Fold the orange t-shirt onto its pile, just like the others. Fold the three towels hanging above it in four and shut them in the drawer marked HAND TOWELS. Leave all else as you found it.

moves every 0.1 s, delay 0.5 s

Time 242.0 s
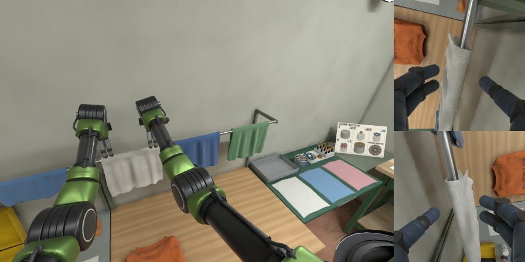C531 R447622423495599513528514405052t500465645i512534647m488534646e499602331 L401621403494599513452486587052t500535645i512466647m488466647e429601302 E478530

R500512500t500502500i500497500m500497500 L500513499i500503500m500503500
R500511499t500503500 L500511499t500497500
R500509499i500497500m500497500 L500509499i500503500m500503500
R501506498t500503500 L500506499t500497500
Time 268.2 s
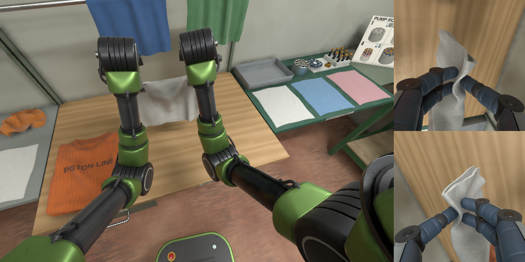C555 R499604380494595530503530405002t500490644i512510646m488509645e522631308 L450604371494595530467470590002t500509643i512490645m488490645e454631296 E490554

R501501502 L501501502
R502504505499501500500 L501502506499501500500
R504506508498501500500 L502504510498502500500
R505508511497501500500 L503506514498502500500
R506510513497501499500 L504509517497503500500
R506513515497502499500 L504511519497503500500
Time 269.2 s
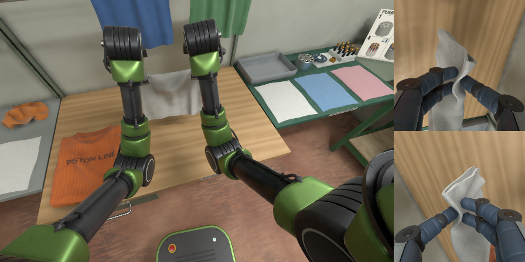C556 R501606384495596528501528404002t500490644i512510646m488509645e524631309 L452606376495596528469472591002t500509643i512490645m488490645e454630297 E490555

R507525511498502500500 L505523517498504500500
R505526508499502500500 L504524513499504500500
R503526503 L503524509
R502527497501501500500 L502525503500502500500
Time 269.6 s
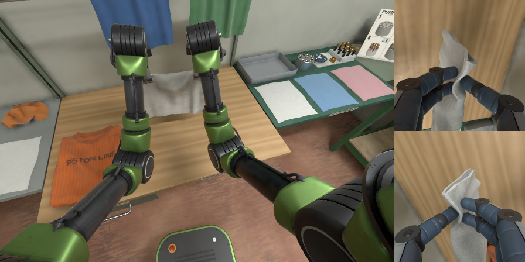C556 R504613390497597523499523403002t500491644i512510646m488509645e526630311 L454611383497597523474477594002t500509643i512490645m488490645e454628299 E490555

R502527490502500500500 L501526497501501500500
R501528483503500500500 L501527489502501500500
R501528478504500500500 L501529482504500500500
R501528474505500500500 L502529476505500500500
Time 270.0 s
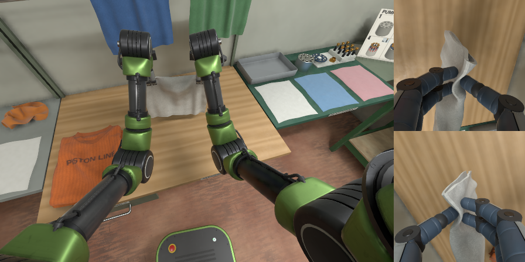C556 R506621394498598521497521402002t500491644i512510646m488509645e529632309 L455618389498598521478479595002t500509643i512490645m488490645e454628299 E490555

R502528473505500500500 L502529473505500500500
R502527473505500500500 L502528473505500500500
R502526475505500500500 L502528473505500500500
R502525476504500500500 L502528475505500501500
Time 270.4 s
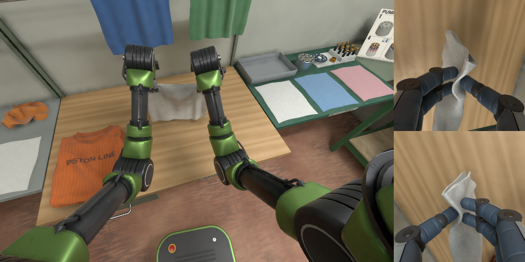C556 R507632391498597523496523403002t500491644i512510646m488509645e531639303 L456629388498598522480478595002t500509643i512490645m488490645e453633294 E490555

R502525476504500501500 L502527475504500501500
R502525475504500501500 L501526475504500500500
R501525475505500501500 L501525474504500500500
R501524475505500500500 L501525474505500500500
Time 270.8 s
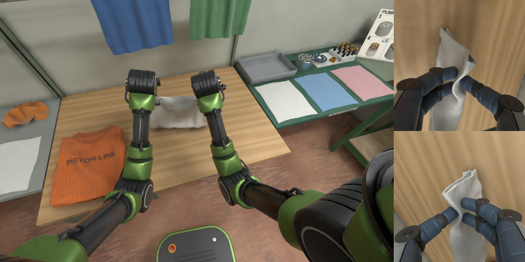C556 R507642382498596529497529404002t500490644i512510646m488509645e535648290 L457640380498596528479472594002t500509643i512490645m488490645e453643282 E490555

R502524475505500500500 L502525474505500501500
R502523474505500500500 L502524474505500501500
R502523474505500500500 L502524473505500500500
R502522474505500500500 L502523473505500500500
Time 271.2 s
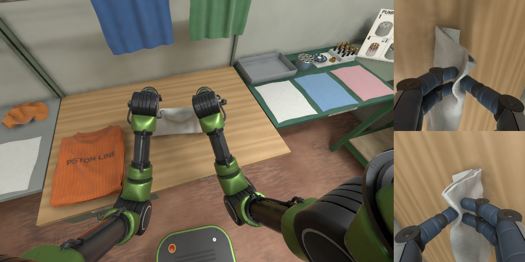C556 R508651374497594534496534406002t500490644i512510645m488509645e540655277 L457650371498594533479467592002t500509643i512490645m488490645e452651268 E490555

R501522474504500501500i500490496 L502524473505500500500
R502522474504500501500 L502523472505500500500
R502522473505500501500 L502523472505500500500
R502522473505500500500 L502522472505500500500
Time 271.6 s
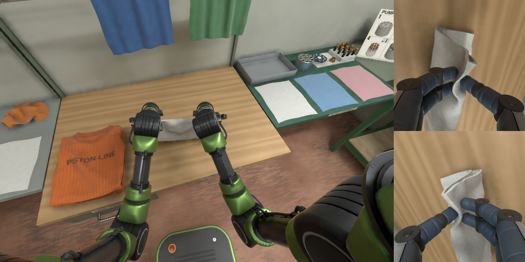C556 R509660365497592540496540408002t500490644i512510645m488509645e546659263 L458659363497592539480461590002t500509643i512490645m488490645e450657253 E490555

R502521472505500500500 L502522472504500501500
R502521472504500500500 L502521471504500501500
R502520472504500500500 L502521471505500501500
R502519473504500501500 L502520472505500500500
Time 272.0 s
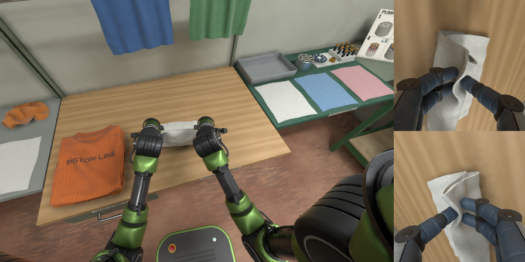C555 R509667358496590544496544410002t500490644i512510645m488509645e553660251 L458666355497590544480456588002t500510643i512490645m488490645e448660238 E490555

R502518475504500501500 L502519474504500500500
R502516477504500500500 L502516476504500500500
R501514479503500500500 L501514478
R501512482503500500500 L501512481503500500500
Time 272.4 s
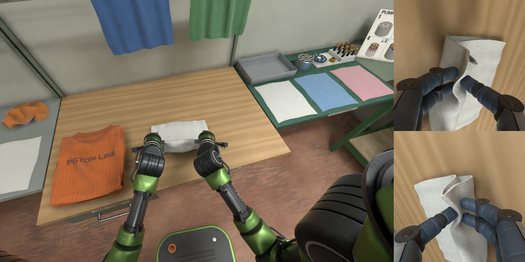C555 R510676347496587550496550413002t500490644i512510645m488509645e561660240 L459675344496587549480451585002t500510644i512490645m488490645e444660223 E490555

R501510485 L501510484503501500500
R501508487502500500500 L501508487
R500506489 L501506489
R501504492 L501504492501500500500
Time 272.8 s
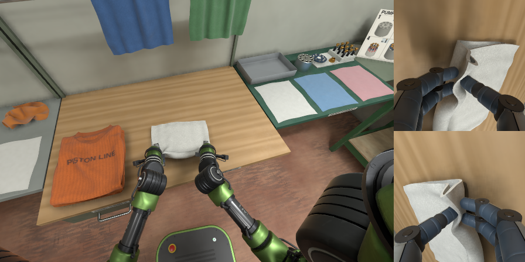C555 R510682339496584554496554416002t500490644i512510645m488509645e569658232 L460682335496584554480446582002t500510644i512490645m488490645e440658211 E490555

R500502495 L500503495
L500502497
R500500499
R500500500501500500500
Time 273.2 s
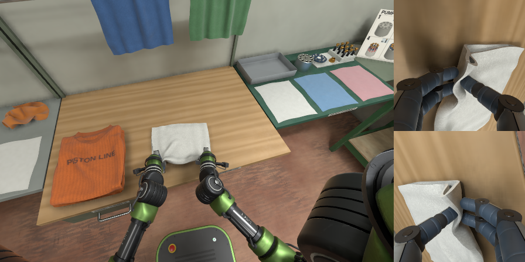C555 R511685334496583556496556417002t500490644i512510645m488509645e575656229 L460685330496583556480444581002t500510644i512490645m488490645e436656204 E490555

hold
hold
hold
hold
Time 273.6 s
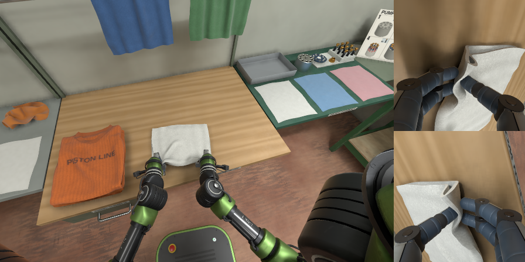C555 R511686332496582557496557418002t500490644i512510645m488509645e577655229 L460686328496582557480443580002t500510644i512490645m488490645e435656202 E490555

hold
R500500500 L500500500
R500500501 L500500501
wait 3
R500499498t500510495i500492497m500492497 L500499498t500490495i500509497m500507497
Rt500509497i500493498m500494498 Lt500491496i500507497m500506498
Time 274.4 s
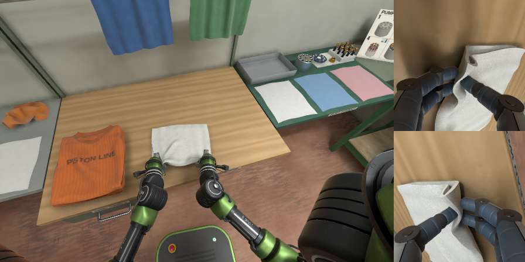C555 R511686332496582557496557418002t500490644i512510645m488509645e577655229 L460686328496582557480443580002t500510644i512490645m488490645e435656202 E490555

R500498497t500505498i500496499m500497499 L500498497t500495498i500504499m500503499
R500498497t500498500i500502500m500503500 L500498497t500503501i500497501m500497501
R500498497t500490501i500509501m500510501 L500498497t500510502i500490502m500491502
R500498497t500493501i500507501m500507501 L500498497t500508501i500492501m500493501
R500498497t500487501i500513501m500513501 L500497497t500513501i500488501m500488501
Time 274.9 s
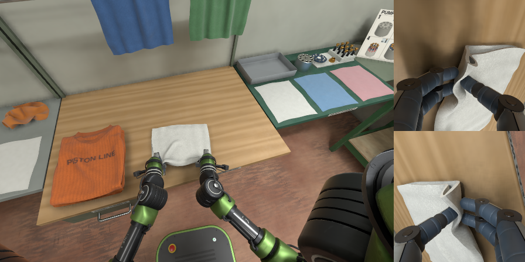C555 R511686332496582557496557418002t500490644i512510645m488509645e577655229 L460686329496582557480443580002t500510644i512490645m488490645e435656202 E490555

R500497497t500495501i500505501m500505501 Lt500504500i500496500m500496500
Rt500490500i500510500m500510500 L501498498t500510500i500491500m500490500
R501498497 L501498497t500506500
R501498496 L500497496i500494500
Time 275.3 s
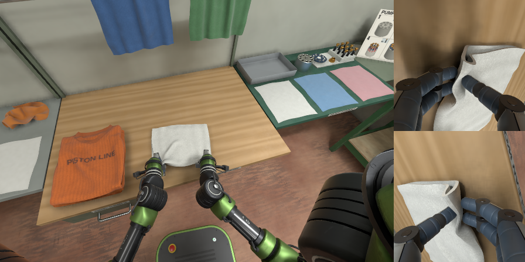C555 R511686332496582557496557418008t500487644i512512646m488512645e577655229 L460686328496582557480443580008t500513645i512488646m488487646e435656201 E490555

R501496495 L500496495t500502500
R501493492 L501493492
R501490490 L501491489
R501488489 L501488488
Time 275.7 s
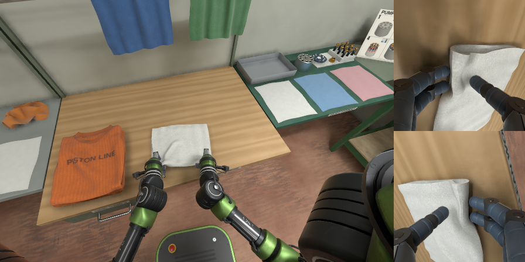C555 R511685331496582557496557418029t500476646i512522647m488522647e578655229 L460685327496582557480443580028t500523645i512478647m488478646e434655201 E490555

R500487489 L500487489
R500486489 L501486490
R501486490 L501486490
R501485491 L501484491
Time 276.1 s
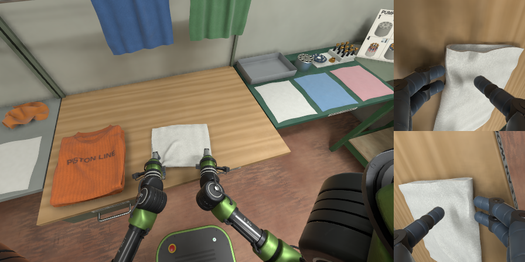C555 R511684329496582557496557418039t500471645i512527647m488528646e579655229 L460684325496582557480443580039t500529645i512472647m488472646e433655200 E490555

R501484492 L501484492
R500483493 L501484493
R500484494 L500484493
R500487495 L500487495
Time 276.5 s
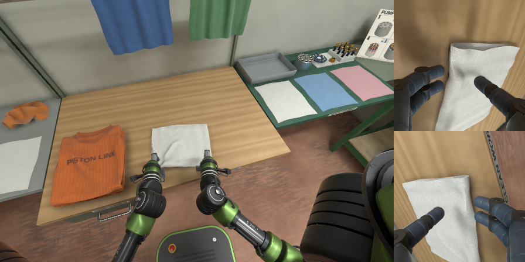C555 R511680325496582558496557418040t500471645i512528647m488528646e582654229 L460680322496582557480443580039t500529645i512472647m488472646e431654197 E490555

R500491497 L500490497
R500495498
hold
hold
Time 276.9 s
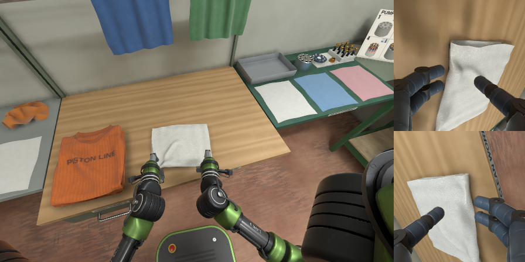C555 R511675323496582557496557418040t500471645i512528647m488528646e584653229 L461675319496582557480443580039t500529645i512472647m488472646e429653196 E490555

hold
R501499501499502503500
R501498503499504505500 L500499499
R502496506498508510500
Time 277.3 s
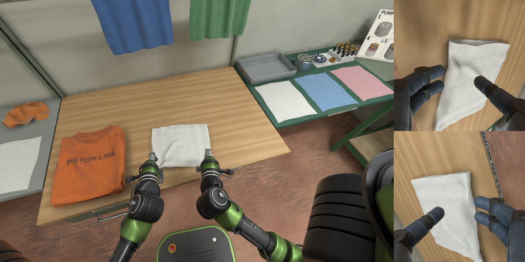C555 R512670321496582557496557418040t500471645i512528647m488528646e584653230 L461670317496582557481443580039t500529645i512472647m488472646e429653196 E490555

R503494508498511514500
R504493509498513517500 L500499499500499500500
R505493510498513518500
R505493510498513519500
R504493510498513519500 L499499499
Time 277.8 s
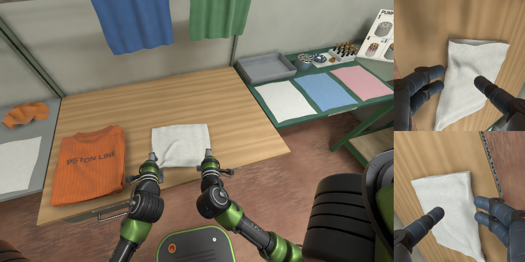C555 R512670321495582557494557418040t500471645i512528647m488528646e584654230 L461670317496582557480443580039t500529645i512472647m488472646e429653196 E490555

R504493510498514519500
R504493510498514519500 L499499499
R505493511499514519500
R504493510499513519500 L500499499500499499500
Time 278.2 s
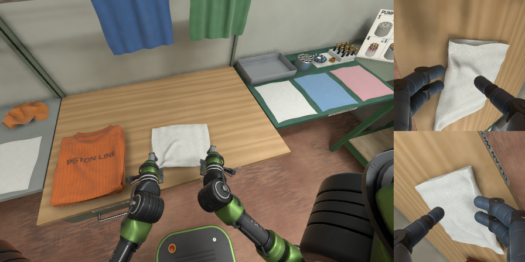C555 R513668325487582556470551419040t500471645i512528647m488528646e580654229 L461670317496582557480443580039t500529645i512472647m488472646e429653196 E490555

R504493510499513518500
R504493510499514519500 L500498499
R504494510499514519500
R504494510499514519500
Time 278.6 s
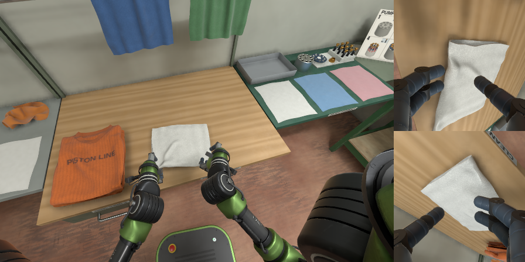C555 R514666329477579557446538425040t500471645i512528647m488528646e577655228 L461670317496582557480443580039t500529645i512472647m488472646e429653196 E490555

R504494510499513519500 L500499499500499500500
R504494510500513519500 L500499499500499499500
R504494509500513519500 L500499498
R503494509499514519500 L500499498499499499500
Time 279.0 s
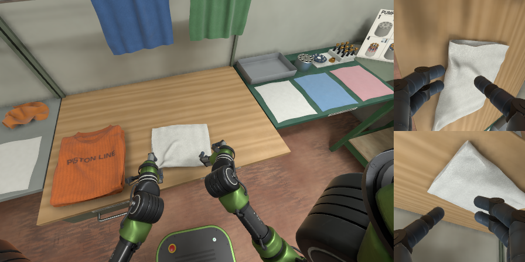C555 R515663333469574560427522435040t500471645i512528647m488528646e574656227 L461669317496582557479444580039t500529645i512472647m488472646e429653196 E490555

R503494509499514519500
R503495509499514519500 L500499499500499499500
R503496508499513518500 L500499499500499499500
R503496508499513519500
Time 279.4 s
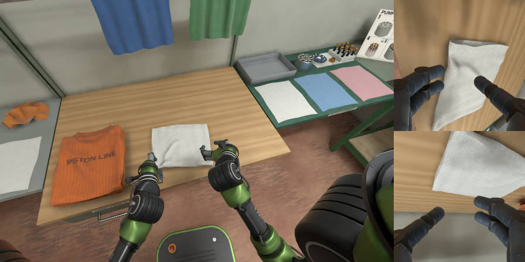C555 R516661336462566565415503448040t500471645i512528647m488528646e571656227 L461669317496582557478444580039t500529645i512472647m488472646e429653196 E490555

R502496507499513519500 L501499498499499499500
R502496507499514519500 L501499498499498499500
R501496507499514519500 L501499498499498499500
R501497507499513519500 L500499498499498499500
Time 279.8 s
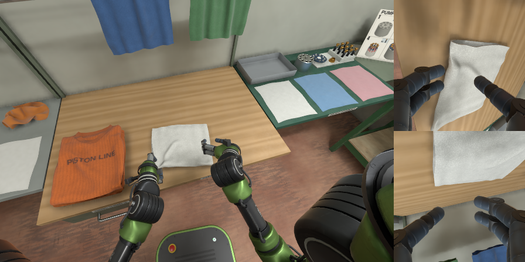C555 R517659340460558571409484461040t500471645i512528647m488528646e568657228 L460669316496583556477445580039t500529645i512472647m488472646e429653196 E490555

R500498506499513519500
R500499505498513519500 L500499498499498499500
R500499505498513519500 L500499498499498498500
R499499505498513519500 L500499498499498498500
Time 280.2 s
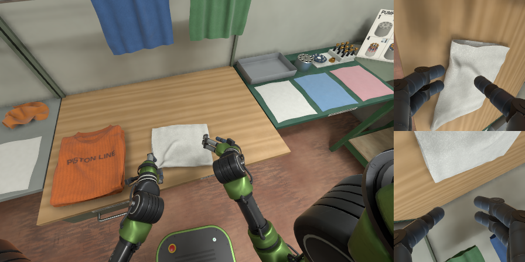C555 R518657343459548577411459479040t500471645i512528647m488528646e567657229 L461669316496583556475445580039t500529645i512472647m488472646e428653197 E490555

R499499504497513519500 L501500498499498498500
R498500503497514519500 L501500498499498499500
R498500503497514518500 L501500498499497498500
R498500503497514518500 L501499498499497498500
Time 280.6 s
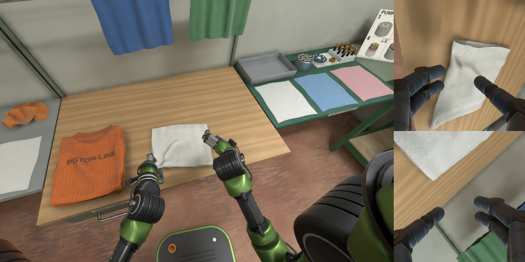C555 R518656346462540583421439494040t500471645i512528647m488528646e565658230 L461668315496584555472447580039t500529645i512472647m488472646e428653197 E490555

R498500503497513518500 L501499497499497498500
R498500503496513519500 L501499497499498498500
R498501503496514518500 L500500497498497498500
R498500503496514518500 L500500498498497498500
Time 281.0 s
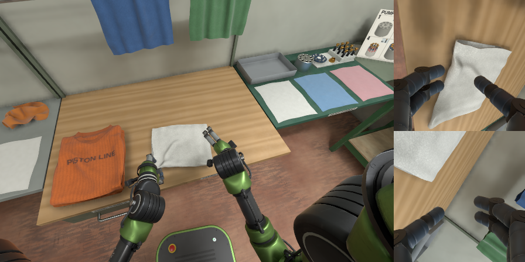C555 R518656348468534588438422508040t500471645i512528647m488528646e564658231 L461668315497584553469448580039t500529645i512472647m488472646e428653198 E490555

R498500503496514518500 L501499498498497498500
R498500503496514518500 L501499498498497498500
R498501503495514518500 L501499497499496498500
R498501503495515517500 L500500497499496498500
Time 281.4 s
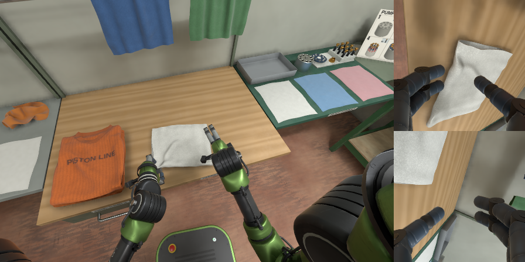C555 R517656349476532592460411520040t500471645i512528647m488528646e563659233 L461668314497585552465450579039t500529645i512472647m488472646e428654199 E490555

R498500502495515517500 L501500497499496497500
R498500502495515517500 L501500498498496497500
R498501502495514517500 L502499498498496497500
R498501502494514517500 L502499498498496498500
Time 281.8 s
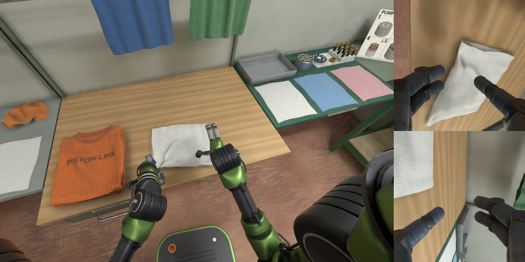C555 R517656350485532594485406530040t500471645i512528647m488528646e562659236 L461668313497587550461453579039t500529645i512472647m488472646e429654200 E490555

R498500502494515517500 L504499497498497498500
R498500501494515517500 L504500497498497497500
R498500501494515517500 L505500498498496497500
R498500501494515517500 L506500498498496497500
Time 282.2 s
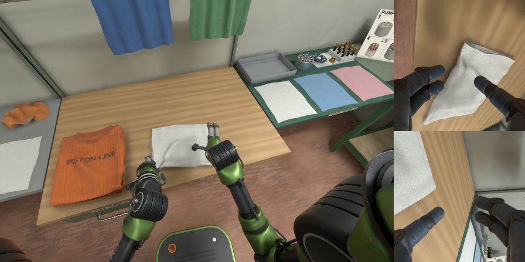C555 R516657351496536593511407536040t500471645i512528647m488528646e560660239 L461668313498587549455456578039t500529645i512472647m488472646e429655201 E490555

R498500501493515517500 L507500498498496497500
R499501500493515516500 L508501498498497497500
R499501500492515516500 L509501498498497497500
R499501500492515516500 L509501498498497497500
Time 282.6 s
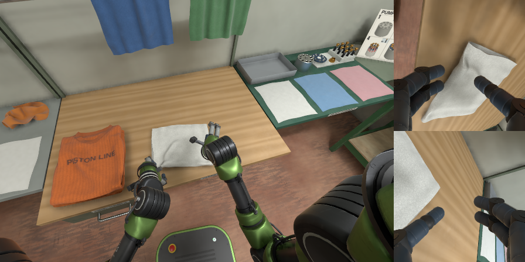C555 R516658352504542590537415538040t500471645i512528647m488528646e558660243 L462668312498589546451459577039t500529645i512472647m488472646e430655203 E490555

R499501500492515516500 L510501499497497497500
R499501499492515515500 L511501499497497497500
R500502498492515515500 L512501499497497497500
R500502498491515515500 L512501498498497497500
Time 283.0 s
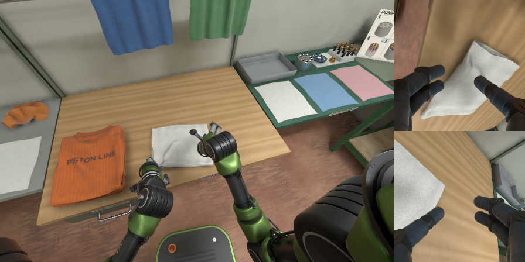C555 R515658353511551585560429535040t500471645i512528647m488528646e556660246 L465669311500590544445463575039t500529645i512472647m488472646e430656206 E490555

R500502498491515515500 L512501498498497497500
R500503497490515515500 L513501498497496497500
R500504496490515514500 L513501499497496497500
R501505497489515514500 L514502499497496497500
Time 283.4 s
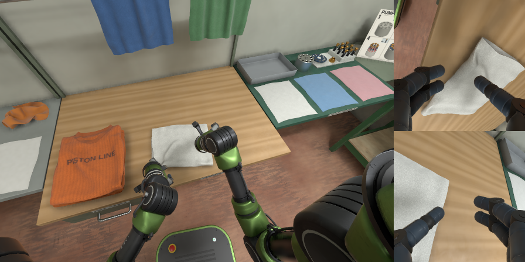C555 R515659352516562577579445528040t500471645i512528647m488528646e554660250 L468669311501591541441467574039t500529645i512472647m488472646e432657210 E490555

R501505496489515514500 L514501499497497497500
R501505496489515514500 L514501499497497498500
R501505495488515513500 L514501499497496498500
R501506495488515513500 L515502499497496498500
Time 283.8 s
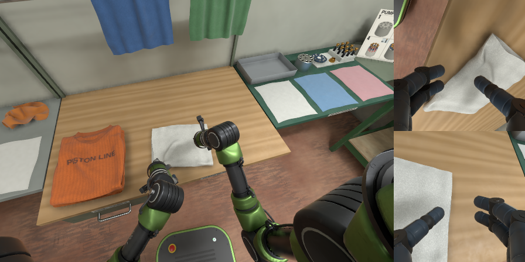C555 R515660352516574566592464517040t500471645i512528647m488528646e552660253 L473670311503592539437472572039t500529645i512472647m488472646e434658214 E490555

R501506495488515513500 L515502499497496497500
R501507495488515513500 L515502498497496497500
R501506494487515513500 L514501499497495498500
R501507494487515512500 L514501499496495498500
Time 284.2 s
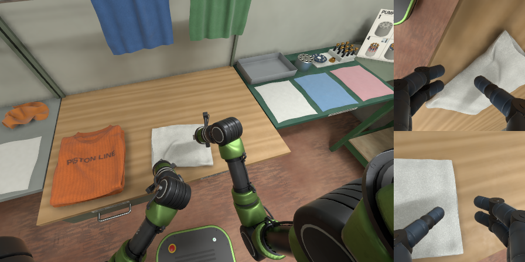C555 R515663350514584552598482503040t500471645i512528647m488528646e551660255 L477671310505593536433476570039t500529645i512472647m488472646e437659218 E490555

R502507494486515512500 L514502499496495498500
R502507494486515512500 L514502499496495498500
R502507494486514512500 L514502499496495499500
R501507494486514511500 L514501499496495499500
